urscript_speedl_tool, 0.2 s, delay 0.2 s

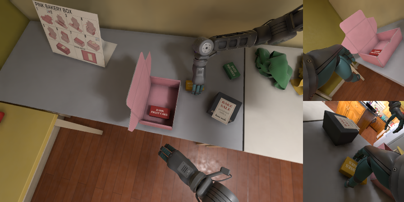R 196 742 336, 0 100 0, -8 0 -100, 84, tips 15 -3 124, 21 96 126, 4 96 125, -12 97 121. L 30 613 -23, -29 93 23, 70 37 -61, 49, tips 15 -15 124, 21 -79 125, 4 -79 125, -13 -79 122. Base. Camera 1545, -8 95 31, 100 9 0

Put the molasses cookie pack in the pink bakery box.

speedl(in_tool([0.000, 0.000, 0.000, 0.00, 0.00, 0.00]), a=5) # right
rq_move(93) # right
set_thumb([0.000, 0.063, -0.001]) # right
set_index([0.000, -0.058, 0.002]) # right
set_middle([0.000, -0.062, 0.000]) # right
set_ring([0.000, -0.061, 0.000]) # right
speedl(in_tool([0.000, 0.000, 0.000, 0.00, 0.00, 0.00]), a=5) # left
rq_move(126) # left
set_thumb([0.000, 0.000, 0.000]) # left
set_index([0.000, 0.000, 0.000]) # left
set_middle([0.000, 0.000, 0.000]) # left
set_ring([0.000, 0.000, 0.000]) # left
set_base([0.000, 0.000, 0.00])
